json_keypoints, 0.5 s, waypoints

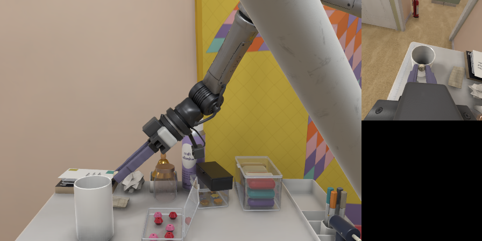R 534 151 139, 39 65 -66, 86 -52 -1, 18. Camera -128 531 425, 75 -62 -22, -63 -77 0
{"arm": {"points": [487.7, 73.8, 218.3, 517.7, 161.3, 139.5, 550.4, 141.6, 139.3]}}

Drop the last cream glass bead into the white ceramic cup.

{"arm": {"points": [513.4, 110.5, 229.0, 552.0, 196.2, 153.7, 569.3, 185.9, 153.5]}}
